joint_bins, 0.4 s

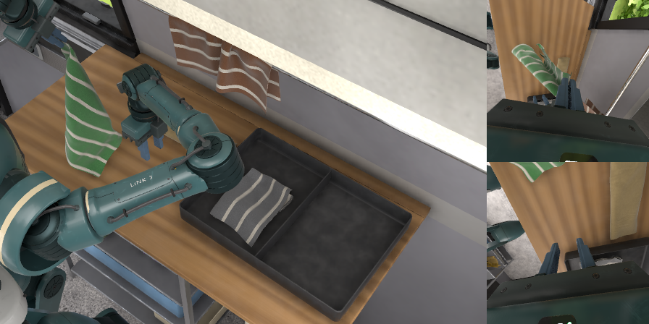R joints 109 39 -107 115 101 -79 -16, 397 -130 145, 0 0 -100, 100 -1 0, 33. L joints 148 33 -105 120 110 -79 -8, 380 88 361, 50 -1 -86, 86 0 50, 3. Torso joints 381. Base. Camera -254 -878 1290, 50 38 -78, 60 -80 0

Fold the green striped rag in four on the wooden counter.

128 128 128 128 128 128 128 77 128 128 128 128 128 128 128 3 128 128 128 128
